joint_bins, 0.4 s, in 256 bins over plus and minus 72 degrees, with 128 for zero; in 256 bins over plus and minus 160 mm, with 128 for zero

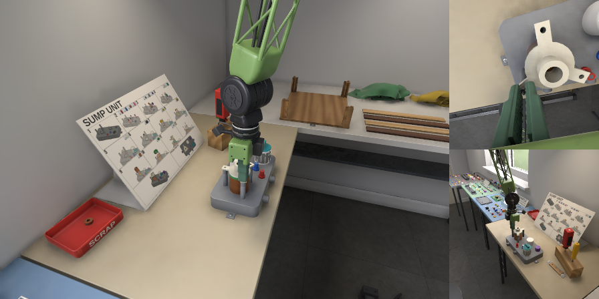R joints -3 42 123 6 15 -24, 715 41 103, -1 3 -100, 37 -93 -3, 8. Torso joints 761. Camera 387 480 546, 56 -63 -53, -75 -66 -2

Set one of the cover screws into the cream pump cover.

128 128 128 128 128 128 46 128
